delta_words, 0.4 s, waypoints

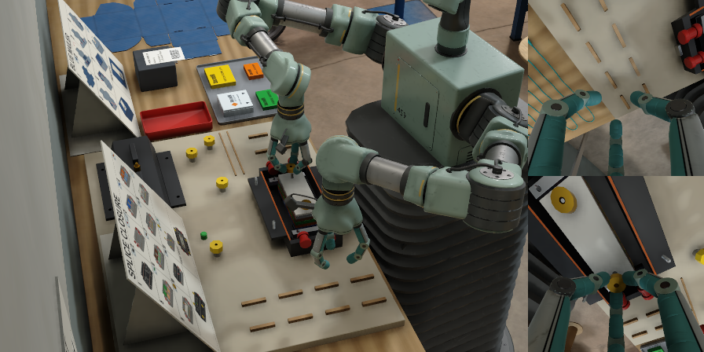R 35 1174 1504, 0 100 0, -70 0 71, 19, tips 0 -17 145, 16 9 146, -15 9 146. L 113 1122 1152, 0 100 0, -26 0 97, 44, tips 0 30 147, 26 -15 147, -26 -15 147. Base. Camera 1291, -2 62 78, 100 2 0

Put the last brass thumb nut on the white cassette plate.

R right 2 down 10 near 1 ccw 35 close 15t500507497i490494494m511495495 L right 0 close 1t500500500i500500500m500500499 B500500500
